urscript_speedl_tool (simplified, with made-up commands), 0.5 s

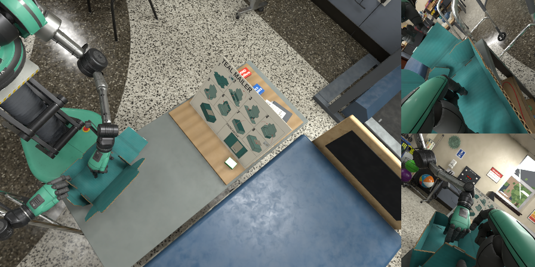R -388 1012 175, 39 82 42, 56 -58 59, 39, tips 15 10 114, 15 84 116, 6 44 74, -10 40 66, -22 39 59. L -292 1125 278, 11 99 -9, 57 1 82, 60, tips 14 5 125, 14 -93 127, 7 -45 63, -10 -43 56, -22 -42 51. Base. Camera 1141, 11 92 37, 99 -12 0

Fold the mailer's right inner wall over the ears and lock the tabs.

right: speedl(in_tool([-0.011, -0.015, -0.058, 0.75, 0.12, 0.03]), a=5)
right: rq_move(151)
right: set_thumb([0.000, 0.000, 0.000])
right: set_index([0.000, 0.000, 0.000])
right: set_middle([0.000, 0.000, 0.000])
right: set_ring([0.000, 0.000, 0.000])
right: set_little([0.000, 0.000, 0.000])
left: speedl(in_tool([0.000, 0.000, 0.000, 0.00, 0.00, 0.00]), a=5)
left: rq_move(135)
left: set_thumb([0.000, 0.000, 0.000])
left: set_index([0.000, 0.000, 0.000])
left: set_middle([0.000, 0.000, 0.000])
left: set_ring([0.000, 0.000, 0.000])
left: set_little([0.000, 0.000, 0.000])
set_base([0.000, 0.000, 0.000])
